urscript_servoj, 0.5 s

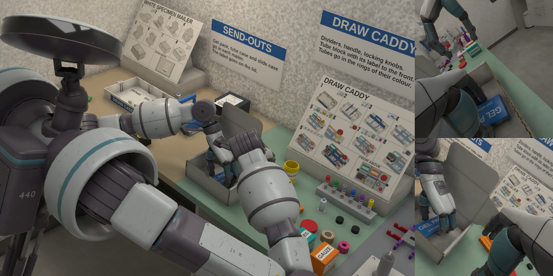R joints 64 54 -45 130 39 -82 50, 631 -181 995, 7 1 -100, 98 16 7, 81, tips 21 7 153, 30 108 155, 6 109 154. L joints 65 28 -47 96 76 -78 -44, 668 -7 877, 1 -3 -100, 3 100 -3, 56, tips 21 -18 153, 30 -94 154, 6 -96 154. Torso joints 486. Base. Camera -387 -864 1963, 62 55 -56, 70 -72 7
servoj([1.1105, 0.9388, -0.7927, 2.2690, 0.6725, -1.4274, 0.8771]) # right
rq_move(81) # right
set_thumb([0.021, 0.007, 0.153]) # right
set_index([0.030, 0.108, 0.155]) # right
set_middle([0.006, 0.109, 0.154]) # right
servoj([1.1432, 0.4813, -0.8265, 1.6770, 1.3319, -1.3577, -0.7670]) # left
rq_move(134) # left
set_thumb([0.021, -0.018, 0.153]) # left
set_index([0.030, -0.094, 0.154]) # left
set_middle([0.006, -0.096, 0.154]) # left
set_torso([0.486])
set_base([0.000, 0.000, 0.0000])

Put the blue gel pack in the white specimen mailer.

set_index([0.031, 0.108, 0.155]) # right
servoj([1.1433, 0.4815, -0.8264, 1.6779, 1.3318, -1.3579, -0.7664]) # left
rq_move(109) # left
set_thumb([0.021, -0.013, 0.153]) # left
set_index([0.030, -0.101, 0.154]) # left
set_middle([0.006, -0.102, 0.154]) # left
set_base([0.000, 0.000, 0.0001])
